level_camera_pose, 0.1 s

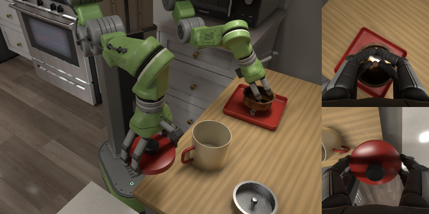R -22 518 454, -1 100 0, -72 0 -70, 106, tips 18 -61 147, 18 61 147, -18 62 147, -18 -62 147. L 360 582 784, 53 85 -2, -3 -1 -100, 0, tips 18 8 146, 18 -4 146, -18 -14 147, -18 15 146. Base. Camera 662, 0 64 77, 100 0 0
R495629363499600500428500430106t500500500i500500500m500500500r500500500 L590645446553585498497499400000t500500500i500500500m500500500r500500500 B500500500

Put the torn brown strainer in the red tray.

R495629363499600500428500430091t498537499i506441492m506444494r506559493 L590647446553585498497500400000t500497499i500504498m500504499r500495498
